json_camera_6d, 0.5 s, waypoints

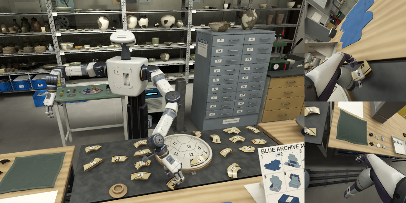R -677 64 1489, 13 73 67, -32 67 -67, 96, tips 15 -12 123, 23 106 124, 6 106 125, -10 40 66, -21 39 60. L 114 404 1107, 18 83 52, -70 -26 66, 51, tips 15 -14 124, 24 -80 125, 7 -80 125, -10 -40 66, -21 -39 60. Base. Camera 849, -2 -92 -40
{"right": {"position": [-0.677, 0.064, 1.489], "rotation": [0.940, 0.127, -0.316, -0.316, 0.672, -0.670], "gripper": 0.096, "thumb": [0.015, -0.012, 0.123], "index": [0.023, 0.106, 0.124], "middle": [0.006, 0.106, 0.125], "ring": [-0.010, 0.040, 0.066], "little": [-0.021, 0.039, 0.060]}, "left": {"position": [0.114, 0.404, 1.107], "rotation": [-0.690, 0.487, -0.535, -0.700, -0.262, 0.664], "gripper": 0.051, "thumb": [0.015, -0.014, 0.124], "index": [0.024, -0.080, 0.125], "middle": [0.007, -0.080, 0.125], "ring": [-0.010, -0.040, 0.066], "little": [-0.021, -0.039, 0.060]}, "base": [0.000, 0.000, 0.000]}

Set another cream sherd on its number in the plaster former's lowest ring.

{"right": {"position": [-0.677, 0.063, 1.489], "rotation": [0.943, 0.123, -0.310, -0.309, 0.675, -0.670], "gripper": 0.096, "thumb": [0.015, -0.012, 0.123], "index": [0.023, 0.106, 0.124], "middle": [0.006, 0.106, 0.125], "ring": [-0.010, 0.041, 0.066], "little": [-0.021, 0.039, 0.060]}, "left": {"position": [0.116, 0.419, 1.117], "rotation": [-0.692, 0.483, -0.537, -0.699, -0.263, 0.665], "gripper": 0.051, "thumb": [0.015, -0.014, 0.124], "index": [0.024, -0.080, 0.125], "middle": [0.007, -0.080, 0.125], "ring": [-0.010, -0.039, 0.064], "little": [-0.021, -0.039, 0.059]}, "base": [0.000, 0.000, 0.000]}
